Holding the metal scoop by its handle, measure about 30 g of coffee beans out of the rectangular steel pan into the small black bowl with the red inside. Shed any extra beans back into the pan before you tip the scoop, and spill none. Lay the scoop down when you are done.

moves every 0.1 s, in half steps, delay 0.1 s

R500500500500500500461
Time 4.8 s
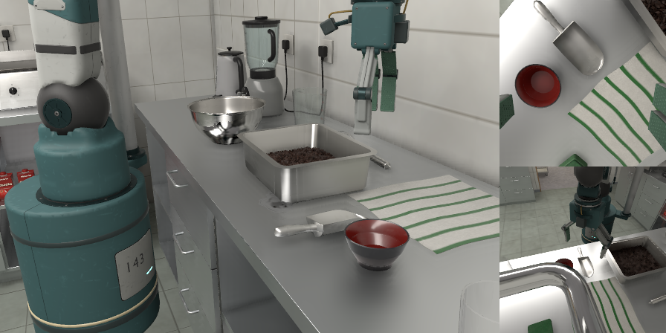C520 R550554464500600500539500592164e415399485

R480502496500492500500
R450508492500478497460
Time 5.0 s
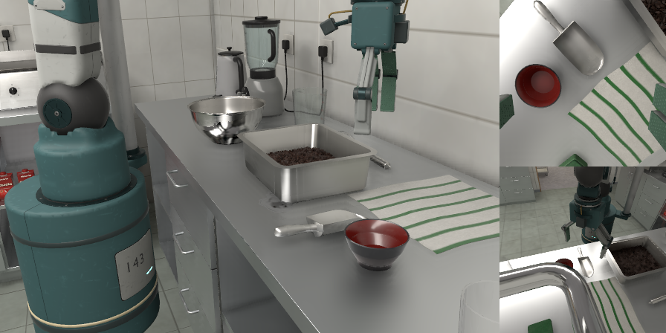C520 R549555464500600500537500593164e414399485

R429512488498470496500
R426516485498470496460
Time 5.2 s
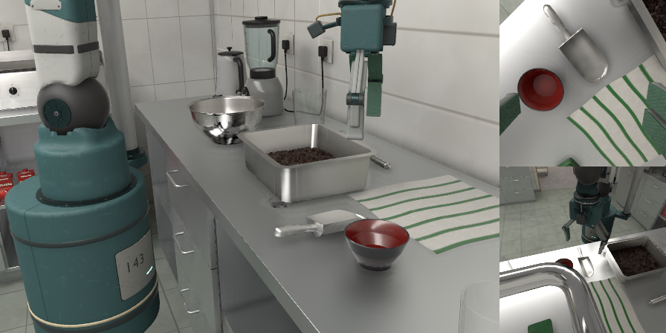C520 R541556463502600500526500597132e407399487

R429518485498470496460
R426520485498470499460
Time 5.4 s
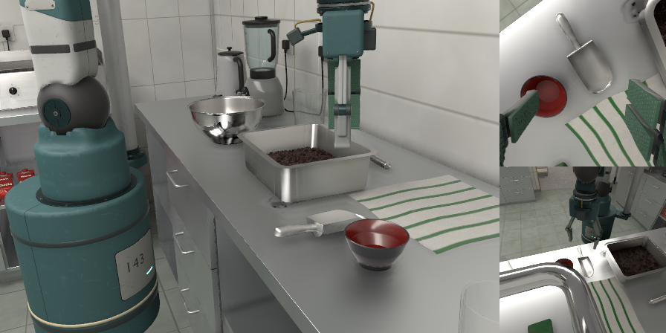C520 R533558461504600500514499599099e399399488

R425522487498470499463
R428526487498470499474
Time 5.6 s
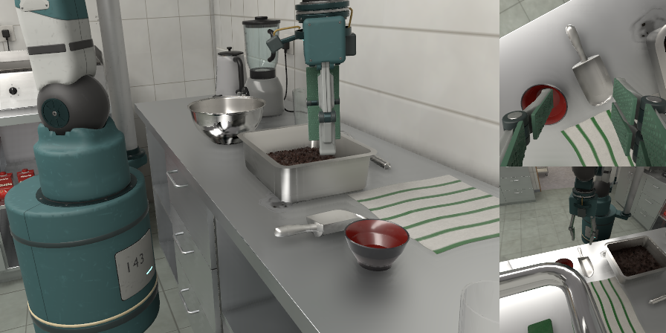C520 R525560459505600501502499600062e392399490

R428528487498470499500
R429532485498470499496
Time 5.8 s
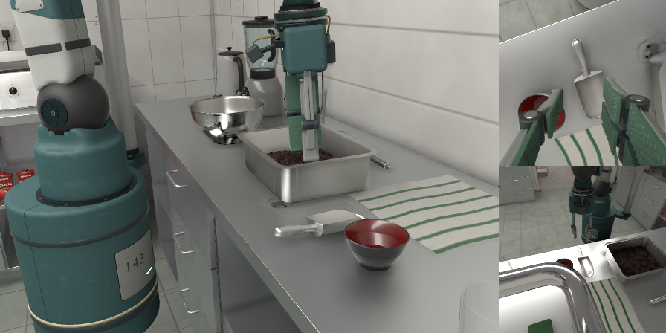C520 R517564458507600501490499599052e387400492

R425536487498470499500
R428540487498470499500
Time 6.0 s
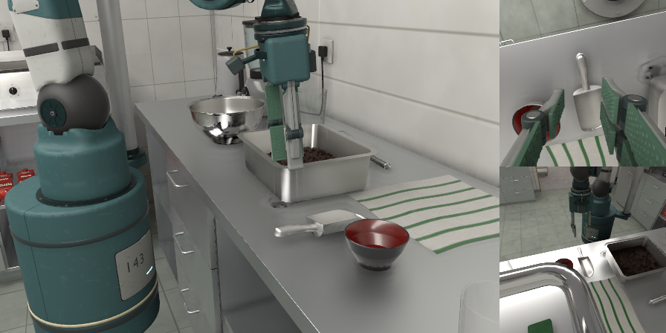C520 R508568456508600502478499598049e382401495

R448530490498478499500
R478512495
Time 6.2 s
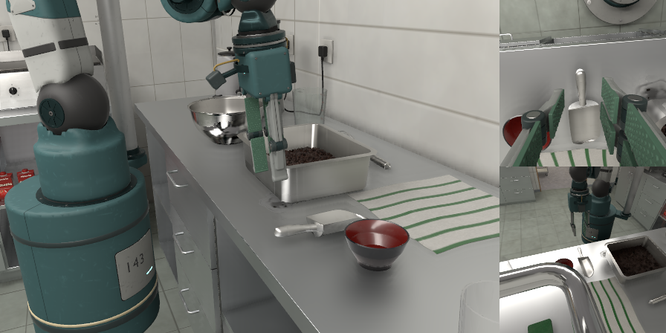C520 R502571455510599503469500595049e379401497

hold
R502498501499500504500
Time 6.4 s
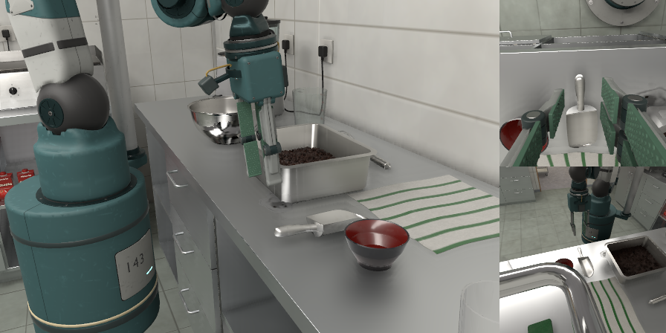C520 R501572455510599503469500595049e379401497

hold
R500500500499500502495
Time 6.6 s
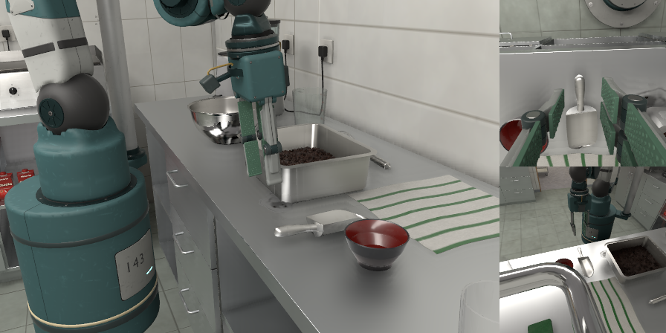C520 R501571455508600503468500595049e379401496

R510522501
R524554502500502500491
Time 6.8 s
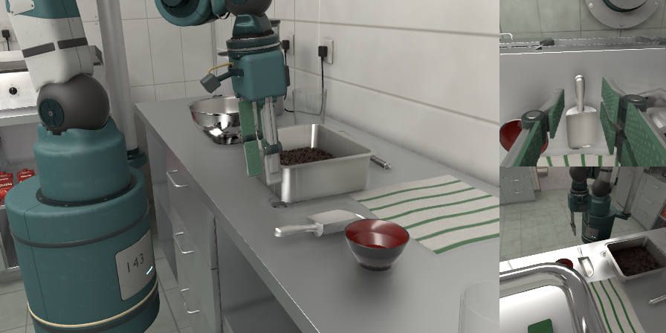C520 R502573455509600502468500595046e382401495

R536572504
R533572507
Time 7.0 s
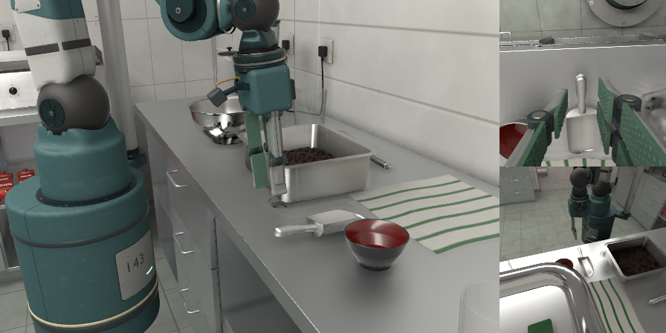C520 R506582456509600502469501595040e395399490

R532570506
R529568506
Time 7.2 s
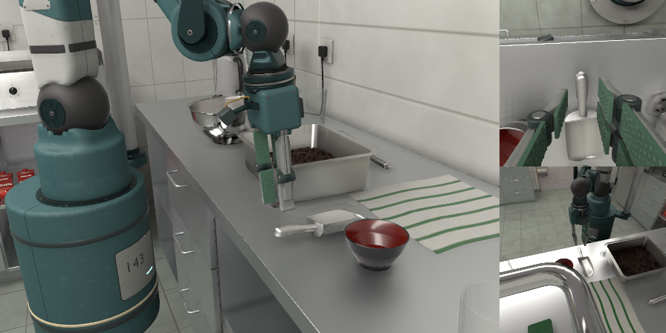C520 R509590456509600502469501595040e410399485

R525562508502500501496
R519554508
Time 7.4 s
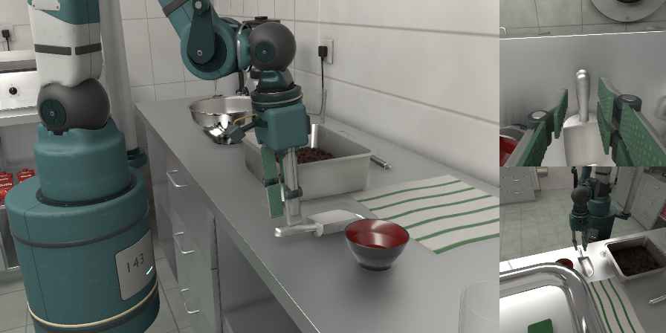C520 R512597457509600502469501595036e423400481

R516542506
R512528505
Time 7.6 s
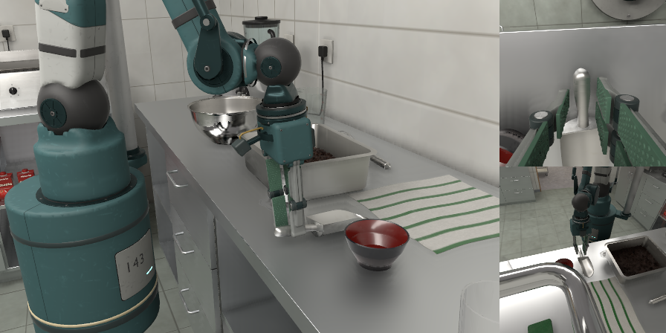C520 R514603458509600502469501595036e432401479

R507516504
hold
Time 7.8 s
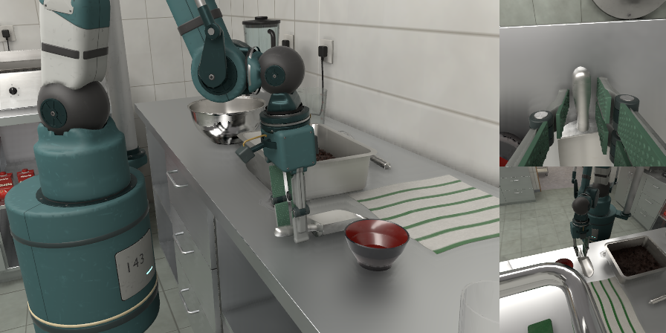C520 R515605459509600502469500595036e436402478

hold
hold
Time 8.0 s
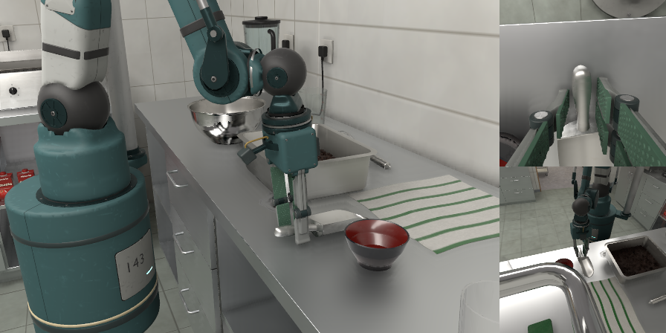C520 R515605459508600502469500595036e436402478

hold
R504500501500500500491
R507500501
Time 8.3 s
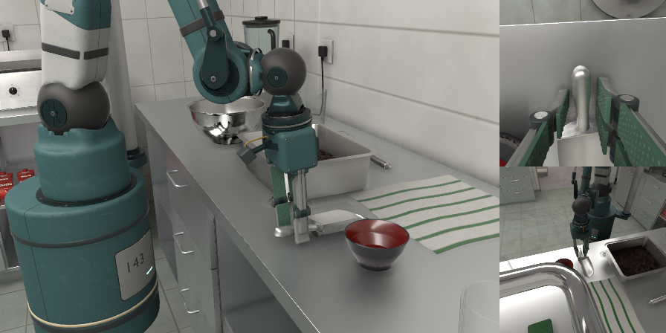C520 R515605459508600503469500595036e436402478

R506500502
R506500502
